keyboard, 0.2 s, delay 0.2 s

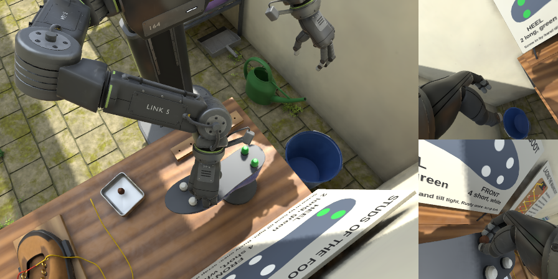R -17 669 190, 0 100 0, -16 0 -99, 14, tips 13 25 105, 20 52 105, 6 51 106, -8 34 55, -18 33 50. L 226 578 501, 0 100 0, -76 0 65, 53, tips 13 -7 104, 20 -72 106, 5 -72 105, -8 -34 55, -18 -33 50. Base. Camera 864, -3 90 44, 100 4 0

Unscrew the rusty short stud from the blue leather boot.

R> q22 x14 thumb 7 35 -29 index -3 -18 -10 middle -1 -19 -13 ring 0 0 -3 little 0 0 -1 L> x1
